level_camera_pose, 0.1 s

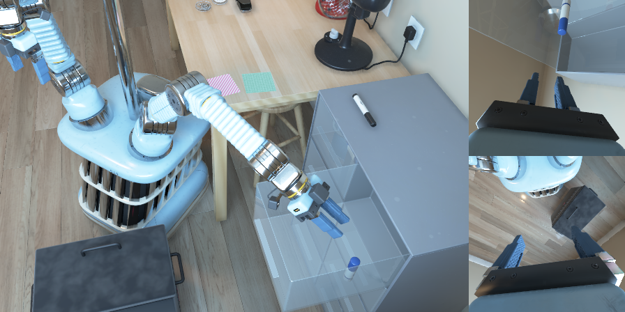R -534 744 936, 0 100 0, 86 0 -52, 94. L 251 856 532, 74 53 -42, 49 0 87, 34. Camera 1708, 1 76 65, 100 -1 0
R367686484500600500586500448094 L563714383574553458549500587034

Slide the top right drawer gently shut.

L549715384575555464544500590030
